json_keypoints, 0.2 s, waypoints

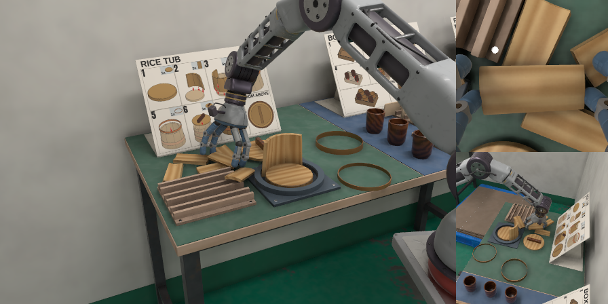R 721 -527 32, 26 27 -93, 70 -71 -1, 105, tips 18 -60 147, 18 61 147, -18 56 147, -18 -56 147. Camera 723 543 562, -1 -90 -44, -100 4 -5
{"arm": {"points": [688.8, -559.1, 143.0, 676.7, -482.2, 32.3, 764.4, -571.7, 31.4], "thumb": [18.4, -60.4, 146.8], "index": [18.4, 60.9, 146.7], "middle": [-18.4, 56.4, 146.9], "ring": [-18.4, -55.8, 147.0]}}

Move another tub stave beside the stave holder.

{"arm": {"points": [688.8, -559.1, 144.6, 676.8, -482.2, 33.8, 764.4, -571.7, 33.0], "index": [18.4, 60.7, 146.7], "middle": [-18.4, 46.8, 147.5], "ring": [-18.4, -45.9, 147.5]}}
